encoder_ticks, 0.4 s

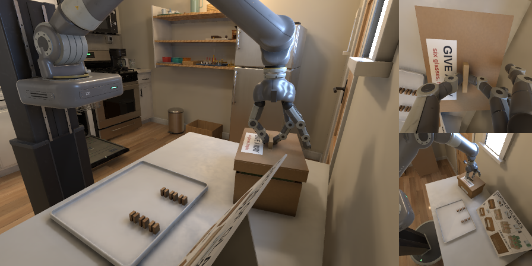R joints 0 50 11 76 -27 58 -4, 740 79 175, 8 0 -100, 100 4 8, 5, tips 0 -16 175, 30 95 176, 0 13 177, -30 95 176. Torso joints 862. Base. Camera 729 -565 421, -30 88 -36, 94 33 1
2050,2618,2176,2916,1736,2713,2003,5,0,-16,175,30,95,176,0,13,177,-30,95,176,862,0,0,2048

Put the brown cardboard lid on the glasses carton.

2047,2636,2172,2924,1740,2677,2020,0,0,3,166,30,95,176,0,-18,161,-30,94,176,863,0,0,2048
